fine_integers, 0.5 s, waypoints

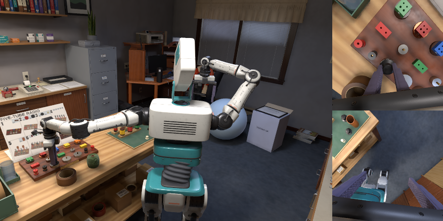R 341 -149 406, 0 0 -100, 0 -100 0, 128. L 12 742 61, 0 0 -100, 97 26 0, 29. Base. Camera -1086 44 884, 93 3 -37, 5 -100 5
34132,-14885,40633,31407,5,4,12800,1157,74179,6132,-19130,-24902,-47,2885,0,0,0

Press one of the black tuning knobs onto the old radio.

34128,-14988,40623,31418,3,4,12800,1177,74184,6431,-19137,-24898,-28,4132,-3,-4,0
